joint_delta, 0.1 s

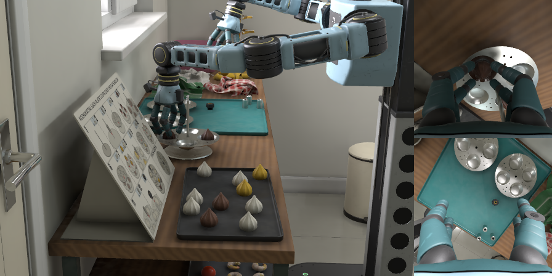R joints 76 82 -63 117 94 -83 90, 458 -314 220, 28 19 -94, 57 -82 0, 112, tips 19 -66 131, 19 66 131, -19 66 131, -19 -66 131. L joints 79 19 -83 57 -100 87 -86, 592 131 70, 0 0 -100, -56 -83 0, 25, tips 19 20 131, 19 -21 131, -19 -21 131, -19 20 131. Torso joints 653. Base. Camera 407 1781 564, 4 -95 -30, -100 -5 1

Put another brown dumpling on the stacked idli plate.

Rt500499500i500500500m500500500r500500500 L543507516516519549507501t500499500i500499500m500500500r500501500 B500500500
